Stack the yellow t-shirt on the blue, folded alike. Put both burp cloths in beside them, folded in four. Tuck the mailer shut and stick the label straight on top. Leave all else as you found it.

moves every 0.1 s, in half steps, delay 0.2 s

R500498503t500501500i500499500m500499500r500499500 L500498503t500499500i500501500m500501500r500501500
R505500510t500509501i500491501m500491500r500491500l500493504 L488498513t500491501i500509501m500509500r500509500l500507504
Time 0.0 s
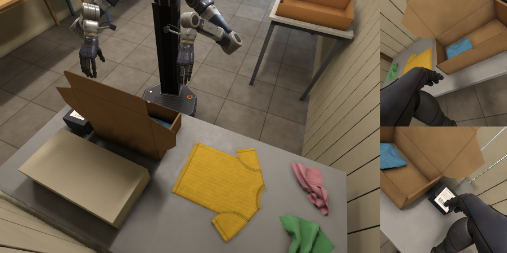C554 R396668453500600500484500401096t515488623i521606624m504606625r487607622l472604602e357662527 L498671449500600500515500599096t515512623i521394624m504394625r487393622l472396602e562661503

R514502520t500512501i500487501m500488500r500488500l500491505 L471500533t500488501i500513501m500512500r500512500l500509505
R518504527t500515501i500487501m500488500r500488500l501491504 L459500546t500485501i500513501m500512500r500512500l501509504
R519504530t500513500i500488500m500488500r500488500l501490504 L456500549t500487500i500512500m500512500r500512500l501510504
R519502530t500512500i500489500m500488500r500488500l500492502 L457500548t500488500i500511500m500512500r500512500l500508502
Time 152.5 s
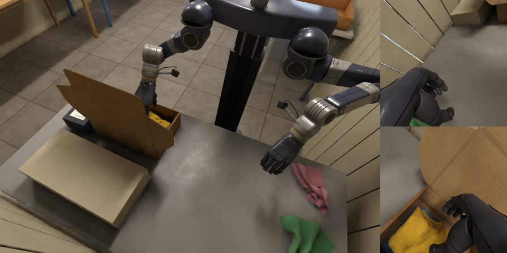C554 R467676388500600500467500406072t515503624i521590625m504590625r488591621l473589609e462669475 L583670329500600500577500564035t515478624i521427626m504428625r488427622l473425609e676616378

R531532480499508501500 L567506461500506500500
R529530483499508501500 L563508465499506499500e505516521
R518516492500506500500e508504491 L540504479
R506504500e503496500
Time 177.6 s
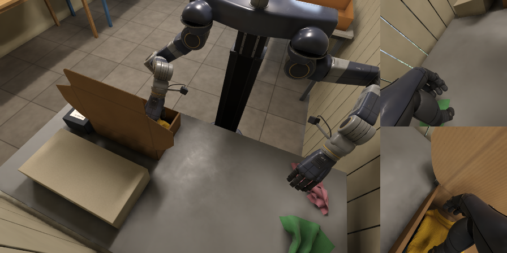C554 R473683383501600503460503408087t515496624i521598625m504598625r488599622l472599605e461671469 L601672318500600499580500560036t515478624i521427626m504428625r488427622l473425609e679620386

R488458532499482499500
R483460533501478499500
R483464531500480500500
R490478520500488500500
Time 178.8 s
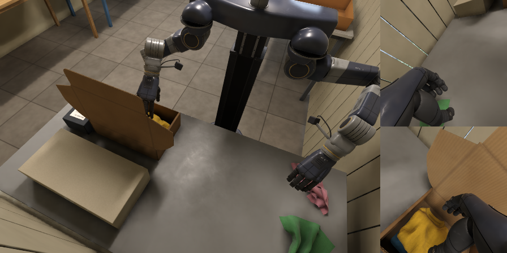C554 R470670391500600501474501403071t515503625i521589625m504589626r488591622l472595607e458666475 L601672318500600499580500560036t515478624i521427626m504428625r488427622l473425609e679621386

R506520487497510500500t500510500i500488500m500488500r500488500l500486501
R508520488499510499500t500509500i500488500m500488500r500488500l500489500
R508520488500508500500t500509500i500488500m500488500r500488500l500490500
R506520487499508501500t500510500i500488500m500488500r500487500l500489500
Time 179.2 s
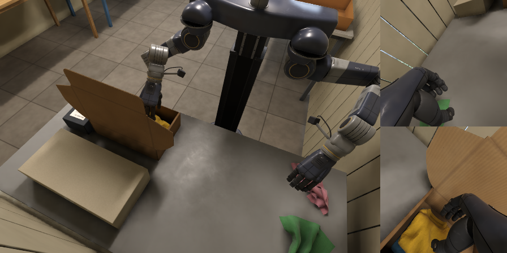C554 R471675387501600500467501406040t515517625i521572625m504572626r488575622l472576610e460669473 L601672318500600499580500560036t515478624i521427626m504428625r488427622l473425609e679621386

R506520487499510501500t500511500i500494500m500494500r500489500l500489500
R505520488500508500500t500512500i500495500m500495500r500494500l501494500e502504491
R505522491500504500500t501508498i500494499m500496499r500497499l501497499
R505524491t500502500i500498500m500498500
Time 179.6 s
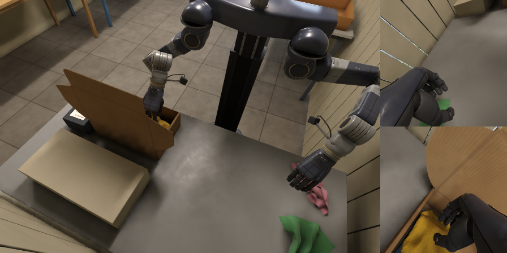C554 R473680384500600500461500408017t515530625i521561626m504561626r488561622l472563610e461671470 L601672318500600499580500560036t515478624i521427626m504428625r488427622l473425609e679620386

R504526490t501506498i500497499m500498499r500499500l500499500
R502528491t501515495i500493497m500496498
R502528491t500501500i500502500m500501500
R502526491
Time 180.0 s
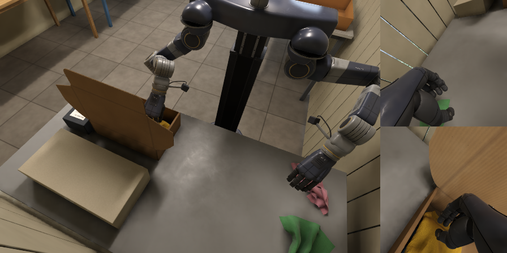C554 R473685382500600500460500408007t515536623i521557625m504558625r488560622l473562609e464674471 L601672318500600499580500560036t515478624i521427626m504428625r488427622l473425609e679620386

R504526493
R504526493t500497501
R501524496
R500522500
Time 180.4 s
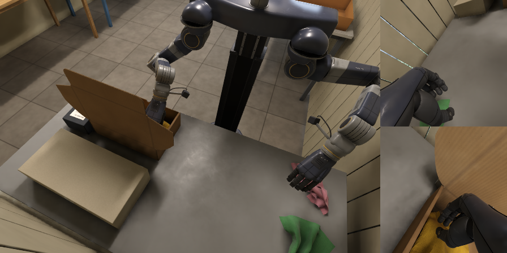C554 R474691380500600500460500408009t515535624i521559625m504559625r488560622l473562609e467676472 L601672318500600499580500560036t515478624i521427626m504428625r488427622l473425609e679620386

R501520501
R500520503
R500520503
R500520503
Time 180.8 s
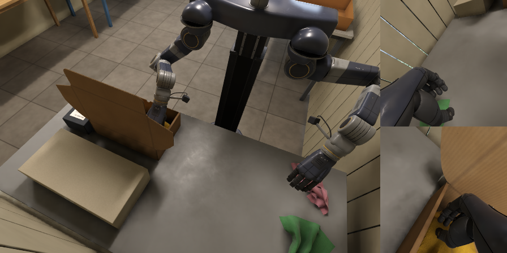C554 R474696379500600500460500408010t515535624i521559625m504560625r488560622l473562609e470677474 L601672318500600499580500560036t515478624i521427626m504428625r488427622l473425609e679620386

R499520501
R499520501
R500512503
hold
